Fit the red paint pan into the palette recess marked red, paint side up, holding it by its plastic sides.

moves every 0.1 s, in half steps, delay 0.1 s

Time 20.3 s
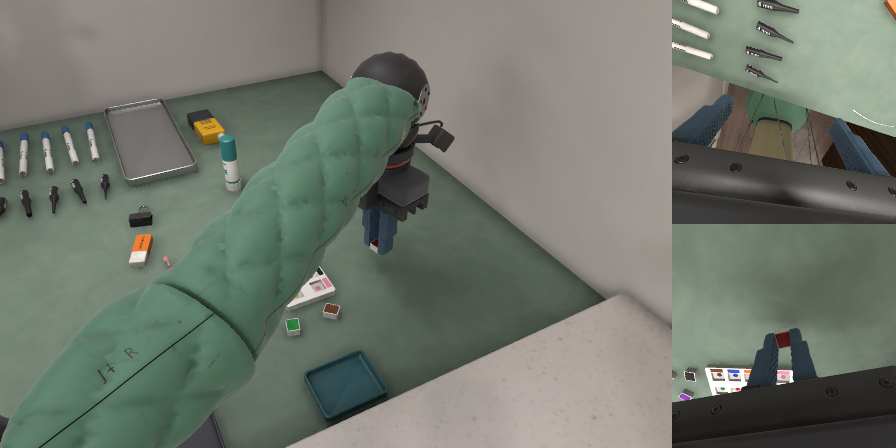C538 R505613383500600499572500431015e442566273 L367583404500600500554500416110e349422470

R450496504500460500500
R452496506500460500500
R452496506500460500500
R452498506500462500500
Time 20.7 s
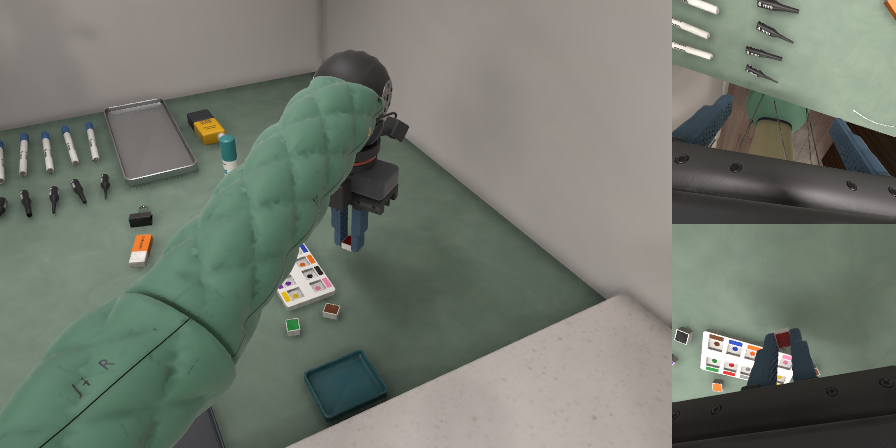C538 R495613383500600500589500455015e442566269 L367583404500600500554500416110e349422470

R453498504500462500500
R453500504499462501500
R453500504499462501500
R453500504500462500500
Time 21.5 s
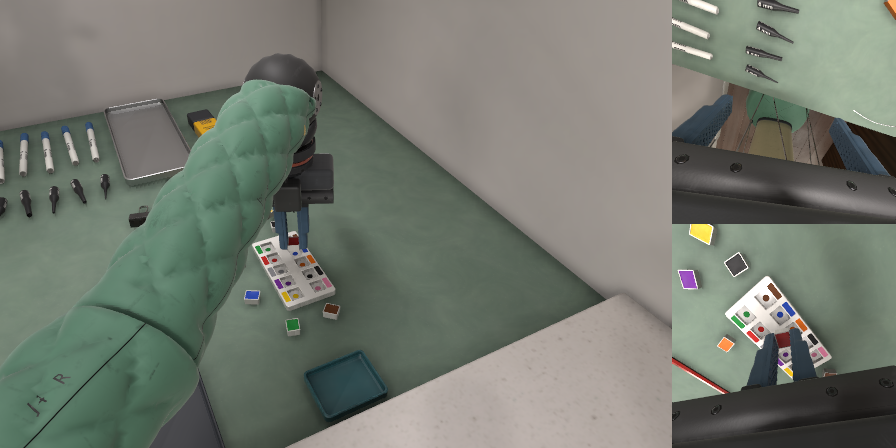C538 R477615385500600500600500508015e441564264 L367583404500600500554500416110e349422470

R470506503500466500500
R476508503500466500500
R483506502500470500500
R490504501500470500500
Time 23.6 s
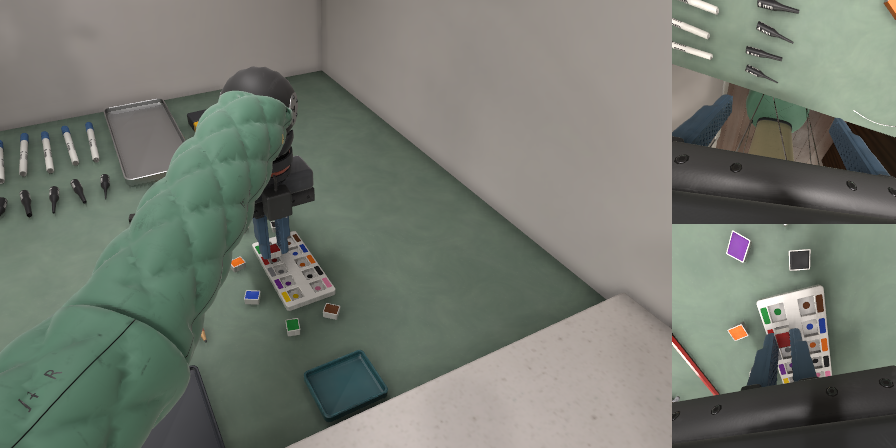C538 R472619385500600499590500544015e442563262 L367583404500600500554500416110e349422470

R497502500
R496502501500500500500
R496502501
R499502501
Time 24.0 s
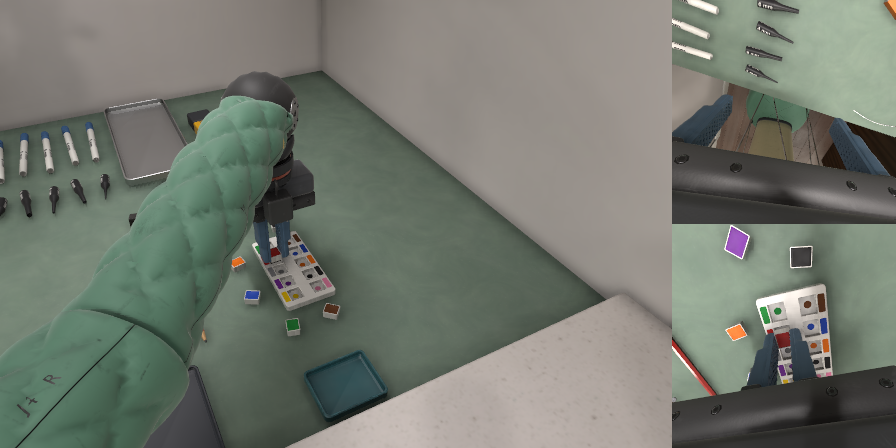C538 R472620385500600499589500545015e442563263 L367583404500600500554500416110e349422470

R499502501
R497504500
hold
hold
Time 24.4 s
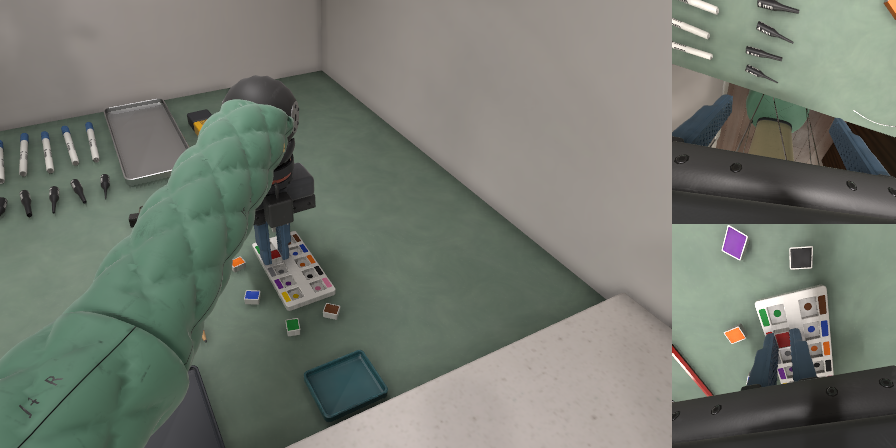C538 R472621385500600499589500545015e441563263 L367583404500600500554500416110e349422470

R497500500500500500510
hold
hold
hold
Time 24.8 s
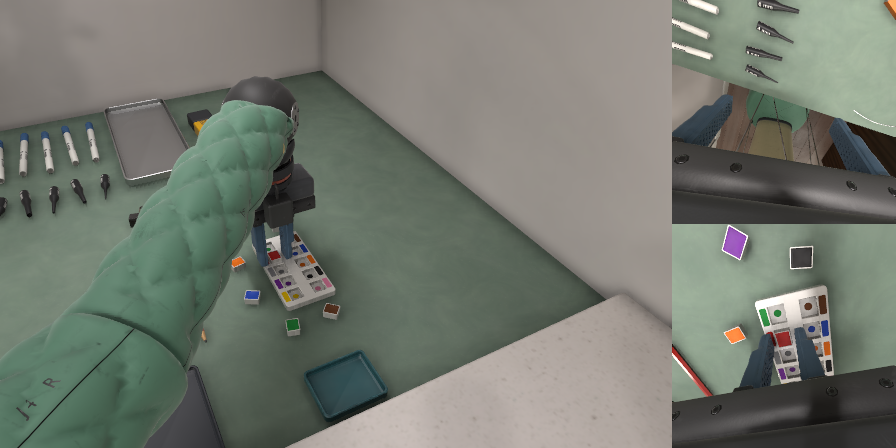C538 R472621385500600500589500545025e441563262 L367583404500600500554500416110e349422470

R497498500
R497492500
R497480500
R497464500
R496452501500500500508
R496440501
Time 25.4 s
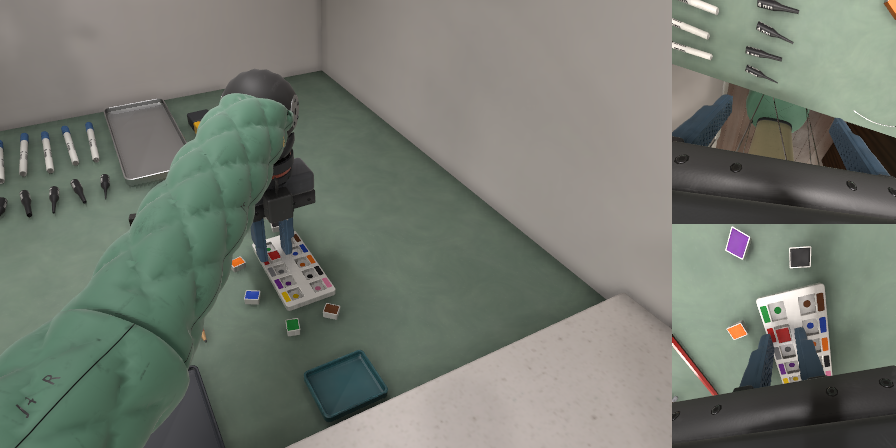C538 R472617385500600500589500545025e442561262 L367583404500600500554500416110e349422470

R496434501500500500517
R499438501
R499446501500500500508
R497464500
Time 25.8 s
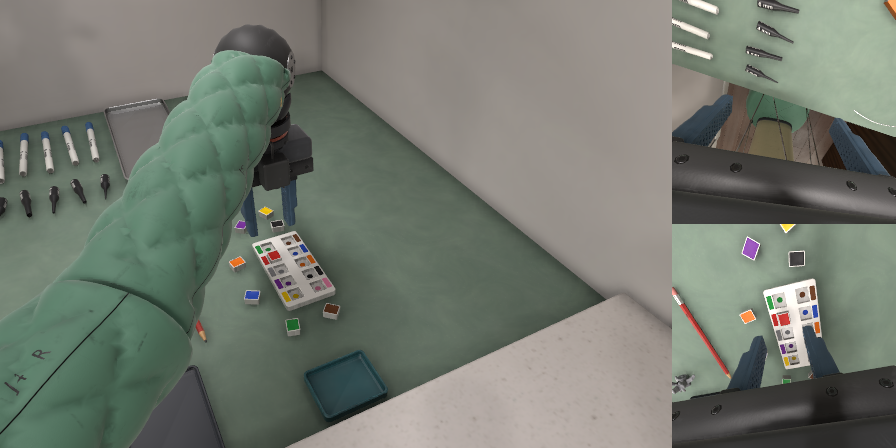C538 R472604385500600500589500545049e445558262 L367583404500600500554500416110e349422470

R497476500
hold
hold
R497496500
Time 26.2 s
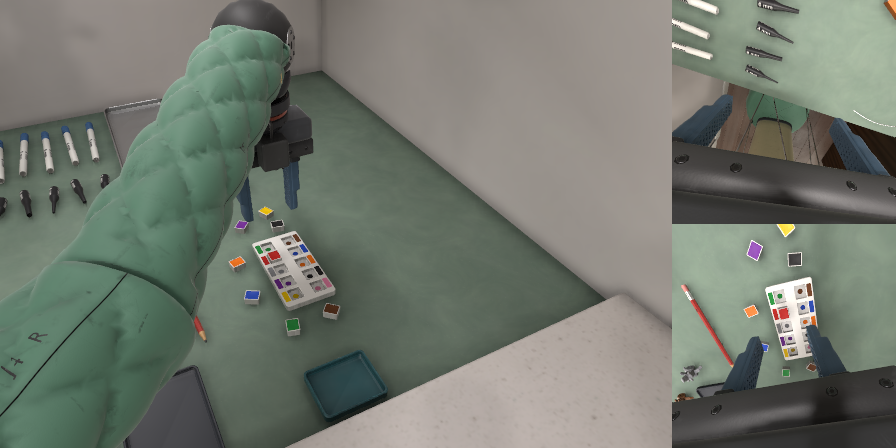C538 R472601385500600500589500545050e445557262 L367583404500600500554500416110e349422470

hold
hold
hold
hold
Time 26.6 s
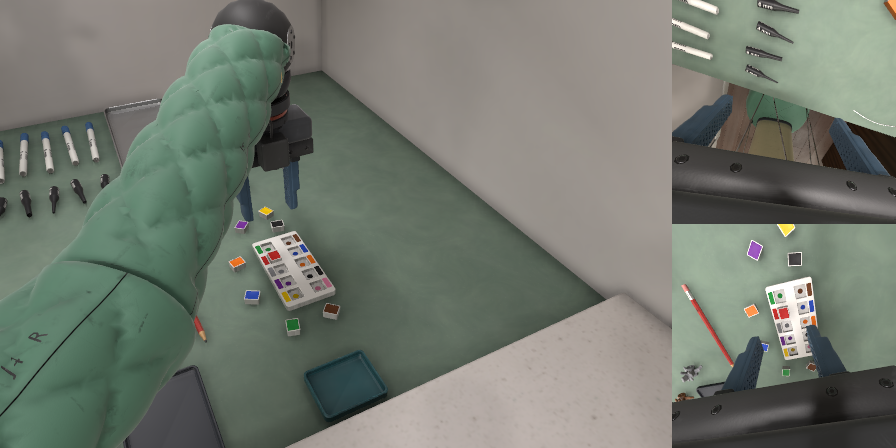C538 R472600385500600500589500545050e445557262 L367583404500600500554500416110e349422470

hold
hold
hold
hold
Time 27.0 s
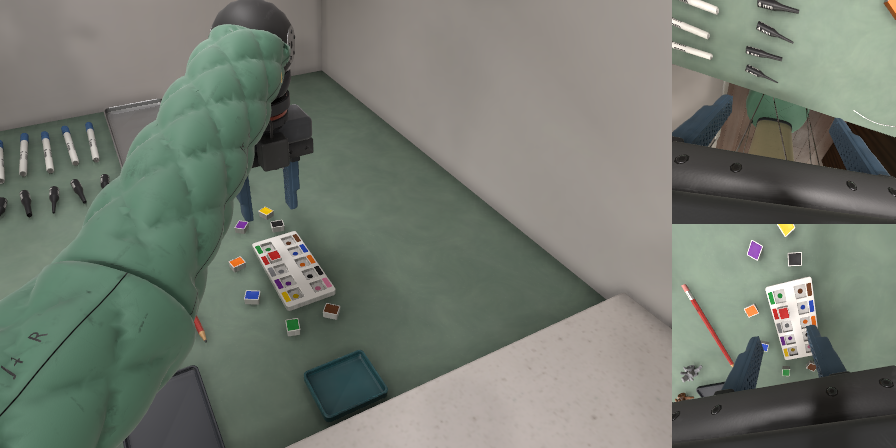C538 R472600385500600500589500545050e445557262 L367583404500600500554500416110e349422470

done
